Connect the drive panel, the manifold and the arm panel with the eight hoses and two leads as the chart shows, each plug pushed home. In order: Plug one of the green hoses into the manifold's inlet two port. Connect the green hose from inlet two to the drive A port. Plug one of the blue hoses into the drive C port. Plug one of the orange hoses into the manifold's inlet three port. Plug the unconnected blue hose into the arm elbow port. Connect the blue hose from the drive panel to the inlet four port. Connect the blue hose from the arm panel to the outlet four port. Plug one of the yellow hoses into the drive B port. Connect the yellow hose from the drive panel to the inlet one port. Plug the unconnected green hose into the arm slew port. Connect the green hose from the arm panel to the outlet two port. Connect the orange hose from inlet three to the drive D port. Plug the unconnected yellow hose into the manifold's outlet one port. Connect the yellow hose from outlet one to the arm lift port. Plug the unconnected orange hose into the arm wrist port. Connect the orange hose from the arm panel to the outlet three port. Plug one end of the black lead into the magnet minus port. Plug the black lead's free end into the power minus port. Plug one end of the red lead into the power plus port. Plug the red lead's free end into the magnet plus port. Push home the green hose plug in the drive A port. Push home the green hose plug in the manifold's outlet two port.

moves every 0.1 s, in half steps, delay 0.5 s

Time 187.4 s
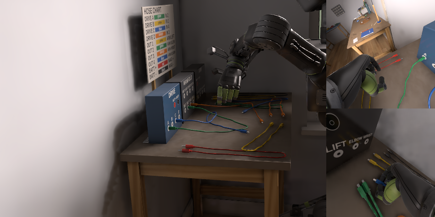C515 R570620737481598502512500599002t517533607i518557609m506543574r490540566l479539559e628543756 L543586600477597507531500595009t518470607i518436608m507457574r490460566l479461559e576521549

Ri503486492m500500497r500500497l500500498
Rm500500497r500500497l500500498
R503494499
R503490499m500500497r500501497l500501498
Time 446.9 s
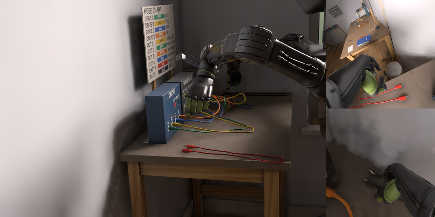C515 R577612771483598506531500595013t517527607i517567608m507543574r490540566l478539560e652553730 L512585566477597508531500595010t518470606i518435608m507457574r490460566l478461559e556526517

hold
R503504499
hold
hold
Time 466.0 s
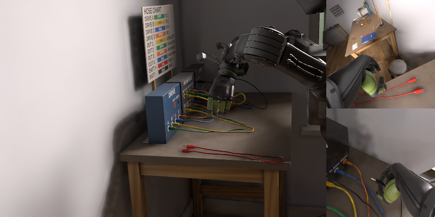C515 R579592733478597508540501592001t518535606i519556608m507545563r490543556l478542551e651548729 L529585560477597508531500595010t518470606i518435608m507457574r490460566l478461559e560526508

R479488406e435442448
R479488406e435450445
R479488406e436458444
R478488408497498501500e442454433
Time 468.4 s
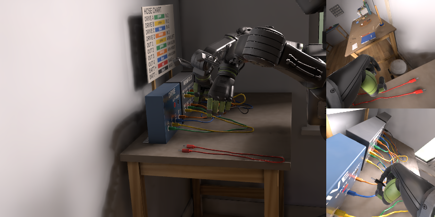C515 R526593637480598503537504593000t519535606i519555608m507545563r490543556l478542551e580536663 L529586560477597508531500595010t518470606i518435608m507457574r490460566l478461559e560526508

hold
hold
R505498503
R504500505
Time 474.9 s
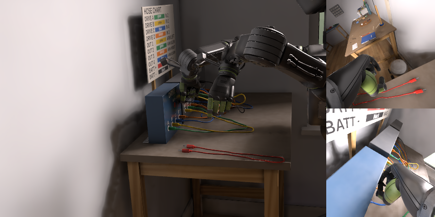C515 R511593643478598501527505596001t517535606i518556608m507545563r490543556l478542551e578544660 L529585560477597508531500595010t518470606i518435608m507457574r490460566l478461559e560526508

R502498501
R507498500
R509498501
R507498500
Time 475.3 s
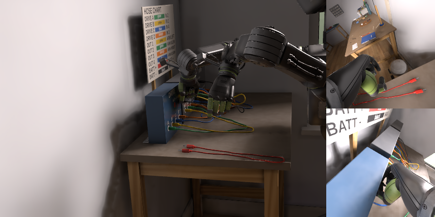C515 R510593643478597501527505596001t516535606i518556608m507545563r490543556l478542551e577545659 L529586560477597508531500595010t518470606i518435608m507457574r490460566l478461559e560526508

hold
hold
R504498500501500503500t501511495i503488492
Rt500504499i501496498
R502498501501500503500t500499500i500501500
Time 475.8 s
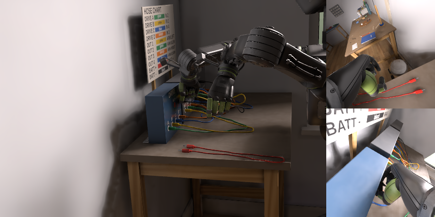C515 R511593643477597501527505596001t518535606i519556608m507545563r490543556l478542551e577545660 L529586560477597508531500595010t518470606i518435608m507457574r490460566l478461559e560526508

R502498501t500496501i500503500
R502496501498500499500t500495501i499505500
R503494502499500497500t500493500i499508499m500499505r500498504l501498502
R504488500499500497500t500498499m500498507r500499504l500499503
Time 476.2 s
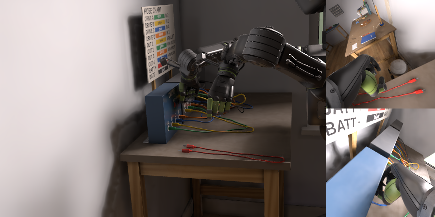C515 R511593643477597502527505596001t518534606i519556608m507545563r490543556l478542551e578545661 L529586560477597508531500595010t518470606i518435608m507457574r490460566l478461559e560526508

R510480499t500501499i500503499m500499509r500498507l501498506
R526474495500502500500r500500504
R544470489i500499500m500501504r500500504l500500503
R560470482500504500500r500500502l500500502
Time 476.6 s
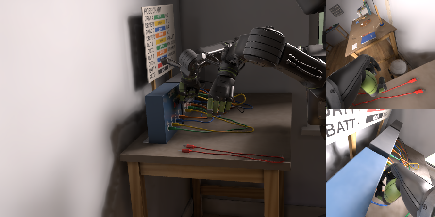C515 R511593643476597501527505596006t518531607i518559608m507545563r490543556l478542551e578544661 L529586560477597508531500595010t518470606i518435608m507457574r490460566l478461559e560526508

R566474479500506500500r500500502l500500502e515464518
R552484482e513468510
R533490492500504500500m500500501r500499501e509480505
R515494497r500499501e504490500
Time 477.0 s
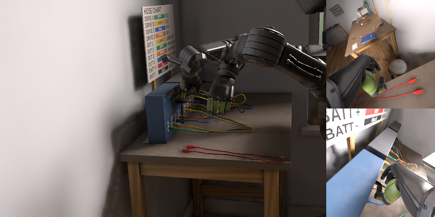C515 R513589642477597501528505596009t518529606i518564607m507543572r490541562l479539557e578542662 L529586560477597508531500595010t518470606i518435608m507457574r490460566l478461559e560526508

R506496501
hold
hold
hold
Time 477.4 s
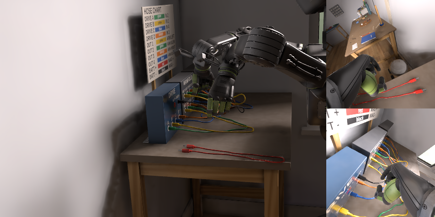C515 R525584638477597503530505595009t518530606i518564608m507544574r490541565l478539559e581536666 L529586560477597508531500595010t518470606i518435608m507457574r490460566l478461559e560526508

R517492503 L499508509500502500500t500503500i500498500
R535484507e518470517 L496520519498504499500
R561474515500498500500e536438526 L492538533499506497500i500498500e478504533
R583466521503498499500e552418531 L488550544499510497500
R598460523503500499500e565408524 L487558550499512497500
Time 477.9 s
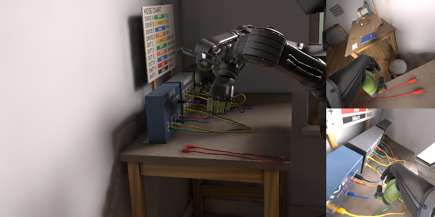C515 R527584638477597503531505595009t518530606i518564608m507543574r490540566l478539559e582534666 L529586560477597508531500595010t518470606i518435608m507457574r490460566l478461559e560526508

R604458524503502499500e578406518 L487560550499512497500
R604458524e579418519 L486552547499510497500
R604460524502500497500e575438526 L486542543499510497500
R601460522504500498500e578444521 L490528533498508499500
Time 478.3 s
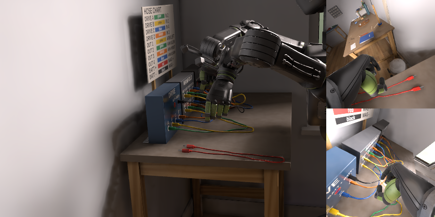C515 R534581639477597503531505595009t518530606i518564608m507543574r490540566l478539559e586527670 L528591564478597508534500594013t518473606i517434608m507457574r490460566l478461559e557527513

R593464520e583446509 L496514523500506500500
R571472514e572454501
R548480510501500498500e547474500 L502498501
R523488504
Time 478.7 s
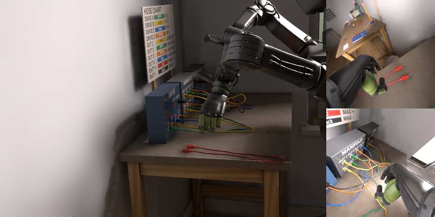C515 R555573645476597505531503595009t518530606i518564608m507543574r490540566l478539559e602508676 L524604574482598508541500591014t518473606i517433608m507457574r490460566l478461559e550531524

hold
R499498502501500498500
L502498501
hold
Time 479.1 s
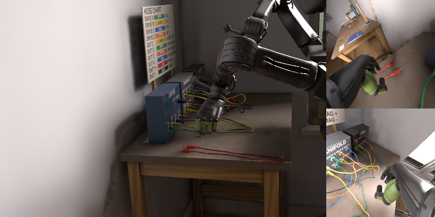C515 R574566649476597507531501595009t518530606i518564608m507543574r490540566l478539559e619497679 L523608580483598509546500589014t518473606i517433608m507457574r490460566l478461559e548532529

hold
hold
hold
hold
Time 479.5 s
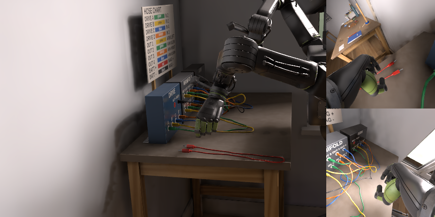C515 R577565650477597507531500595009t518530606i518564608m507543574r490540566l478539559e621496679 L522608579483598509546500589014t518473606i517433608m507457574r490460566l478461559e548533529

L503496502
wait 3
L490508506
L477520512
L465534516
L460540521
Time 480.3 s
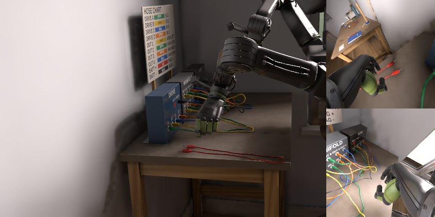C515 R577565650477597508531500595009t518530606i518564608m507543574r490540566l478539559e621496679 L523608580483598509546500589014t518473606i517433608m507457574r490460566l478461559e548532529

L470538515
L486532508500500500500
R504498500 L497524501
L502514501
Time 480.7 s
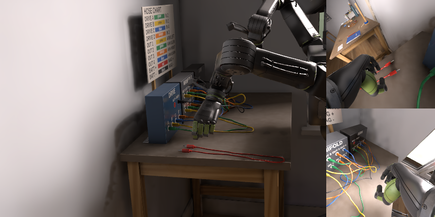C515 R577565650477597508531500595009t518530606i518564608m507543574r490540566l478539559e621496679 L519611581483598509546500589014t518473606i517433608m507457574r490460566l478461559e547534531

L503512499
Li499498501
hold
hold
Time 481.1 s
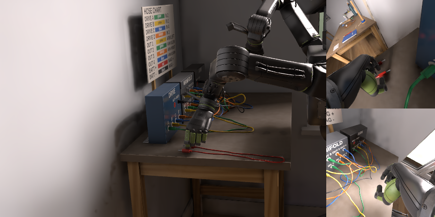C515 R577565650477597508531500595009t518530606i518564608m507543574r490540566l478539559e621496679 L513619584483598509545500589013t518473606i518434608m507457574r490460566l478461559e544539536

hold
Lt500495500i501505500
hold
hold
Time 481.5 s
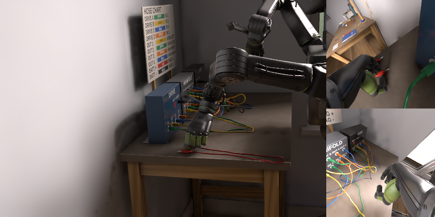C515 R577565650477597508531500595009t518530606i518564608m507543574r490540566l478539559e621496679 L513621584483598508545500589014t518473606i517433608m507457574r490460566l478461559e544541536

Lt500498500i500505500
Li500505500
Lt500498500i500505500
Lt500497500i501505500
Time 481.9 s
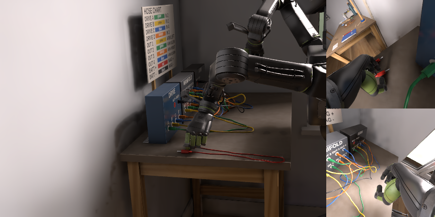C515 R577565650477597508531500595009t518530606i518564608m507543574r490540566l478539559e621496679 L513621584483598509545500589011t518471606i518435608m507457574r490460566l478461559e544541536

Lt500501500i500501500
Lt500495497i501506496m500500499r500500499l501500499
Lt501489494i502511493m500500497r500500497l501500497
Lt502485492i503513492
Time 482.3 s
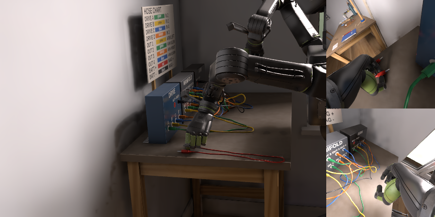C515 R577565650477597508531500595009t518530606i518564608m507543574r490540566l478539559e621496679 L513621584483598509545500589004t518468606i518441608m507457574r490460566l478461559e544541536

L502496501m500500497r500500497
Lt502485493i503514493m500500497r500500497l501499497
Lm500500497
Li503514492m500500497r500500497
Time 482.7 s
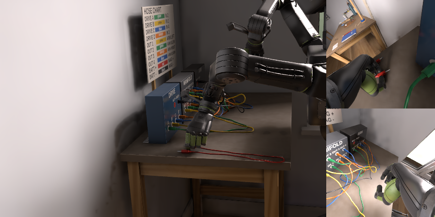C515 R577565650477597508531500595009t518530606i518564608m507543574r490540566l478539559e621496679 L513621584483598509545500589002t517467606i519444607m507457573r490460565l479461559e544541536

Lm500500497r500499497l500500498
hold
Lt502485492m500500497r500499498l500500498
hold
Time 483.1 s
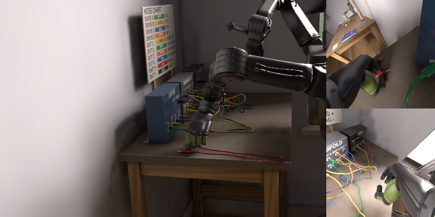C515 R577565650477597508531500595009t518530606i518564608m507543574r490540566l478539559e621496679 L513621584483598509545500589000t518465606i519444607m507456569r490460561l479461555e544541536

L503494499m500499498r500499498l500499499
L503486499
L502470501
L501456505
L503436511500498500500m500499499r499499499l500499499
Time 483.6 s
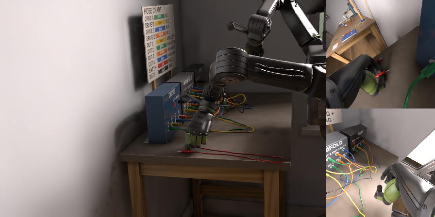C515 R577565650477597508531500595009t518530606i518564608m507543574r490540566l478539559e621496679 L513621584483598509545500589000t518465606i519444608m507456565r490459558l479460553e544541536

L505422515501498498500
L507414520503498499500
L507412523503496499500e517456510
L508414530504496498500e517456519
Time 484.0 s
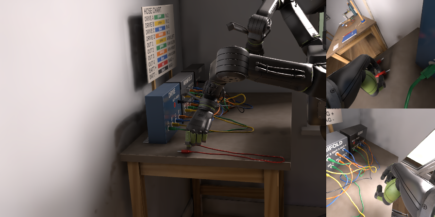C515 R577565650477597508531500595009t518530606i518564608m507543574r490540566l478539559e621496679 L513618584483598509546500589001t518465606i519444608m507455563r490458556l479459551e544539535

L511424541505496496500
L517448561506492494500
L520472579509488493500e512474574
L523488595510488494500e512482586
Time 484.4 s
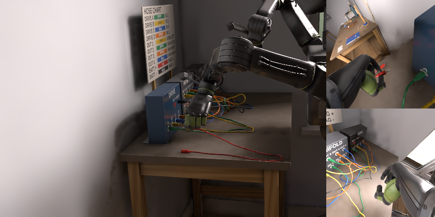C515 R577565650477597508531500595009t518530606i518564608m507543574r490540566l478539559e621496679 L514602587484598510544499590001t517465606i519444608m507455563r490457556l478458551e547532535

L525498599512488495500e504502584
R503498499 L525516587510488494500e498518573
L519528569509490496500e499522560
L510532550508494498500
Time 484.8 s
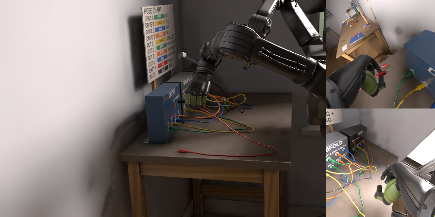C515 R577565650477597508531500595009t518530606i518564608m507543574r490540566l478539559e621495679 L516587596486598513540494591001t517465606i519444608m507455563r490457556l478458551e549525542

L504526533505496499500
L500516519
L499508509
hold
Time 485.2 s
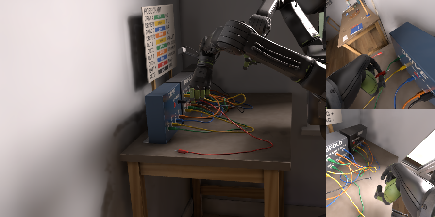C515 R577565650477597507531500595009t518530606i518564608m507543574r490540566l478539559e621496679 L521587617489598519531486594001t517465606i519444608m507455563r490457556l478458551e551524560

hold
hold
hold
hold
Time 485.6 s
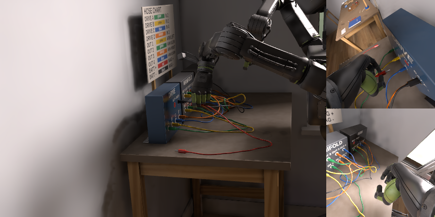C515 R577565650477597507531500595009t518530606i518564608m507543574r490540566l478539559e621496679 L522593625489597522527482594001t517465606i519444608m507455563r490457556l478458551e550528567

L484498504503498499500
L467498508
L461498512500498500500
L461498512499498502500
L468498511
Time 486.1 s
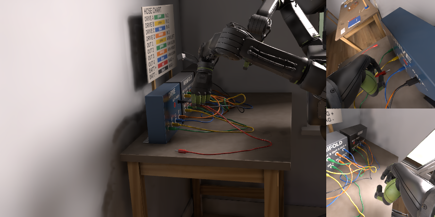C515 R577565650477597507531500595009t518530606i518564608m507543574r490540566l478539559e621496679 L522594626489597522527481594001t517465606i519444608m507455563r490457556l478458551e550529568

L477498507
L484498504
L489498503
L492498502
